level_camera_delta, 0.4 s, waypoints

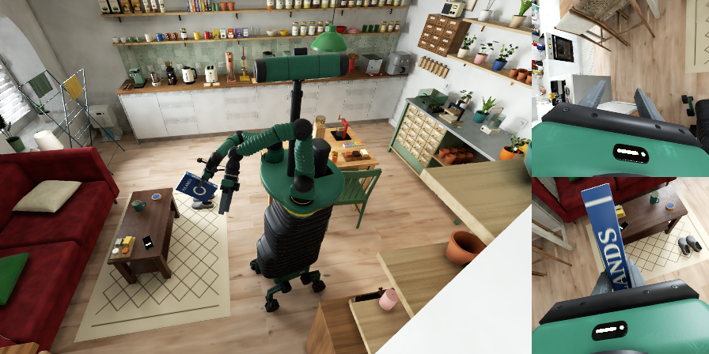R -449 1099 1194, -55 83 -1, -2 0 100, 30. L -195 840 735, -21 76 -61, 13 64 76, 64. Base. Camera 2263, 0 66 75, 100 1 0

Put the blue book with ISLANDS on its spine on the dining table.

R504495498500500501470 L504499498500500500500 B512488479
